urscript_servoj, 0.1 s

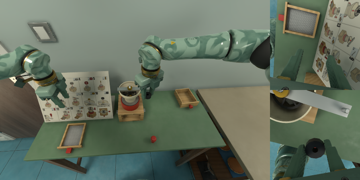R joints 103 25 -104 99 -111 95 15, 449 -86 1057, -2 0 -100, 49 -87 -1, 35. L joints 96 58 -98 106 -122 101 -73, 450 296 1042, 0 0 -100, 100 -1 0, 44. Torso joints 402. Base. Camera 125 -5 1438, 68 -5 -73, -7 -100 0
servoj([1.7963, 0.4318, -1.8163, 1.7272, -1.9425, 1.6523, 0.2592]) # right
rq_move(175) # right
servoj([1.6752, 1.0077, -1.7110, 1.8511, -2.1286, 1.7553, -1.2805]) # left
rq_move(152) # left
set_torso([0.402])
set_base([0.000, 0.000, 0.0000])

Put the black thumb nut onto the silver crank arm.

servoj([1.8129, 0.2927, -1.8257, 1.5204, -1.8855, 1.6501, -0.0861]) # right
rq_move(255) # right
servoj([1.6749, 1.0084, -1.7105, 1.8510, -2.1276, 1.7548, -1.2812]) # left
set_base([0.000, 0.000, 0.0005])
